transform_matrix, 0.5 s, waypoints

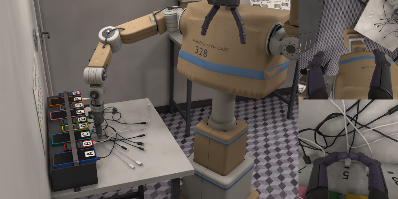R 410 -386 33, -2 -11 -99, 50 86 -11, 0, tips 0 -8 130, 0 7 131. L 256 125 559, 0 0 -100, 0 -100 0, 126, tips 0 75 146, 0 -74 147. Base. Camera 1204 716 870, -64 -63 -44, -69 72 -2
right matrix: -0.866 0.500 -0.025 0.410 0.500 0.859 -0.110 -0.386 -0.034 -0.107 -0.994 0.033; gripper: 0.000; thumb: 0.000 -0.008 0.130; index: 0.000 0.007 0.131
left matrix: 1.000 0.000 -0.002 0.256 0.000 -1.000 0.000 0.125 -0.002 0.000 -1.000 0.559; gripper: 0.126; thumb: 0.000 0.075 0.146; index: 0.000 -0.074 0.147
base: 0.000 0.000 0.000

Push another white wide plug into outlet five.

right matrix: -0.865 0.500 -0.028 0.418 0.500 0.859 -0.114 -0.393 -0.033 -0.113 -0.993 0.034; thumb: 0.000 -0.004 0.128; index: 0.000 0.001 0.128
left matrix: 1.000 0.000 -0.002 0.255 0.000 -1.000 0.000 0.125 -0.002 0.000 -1.000 0.559
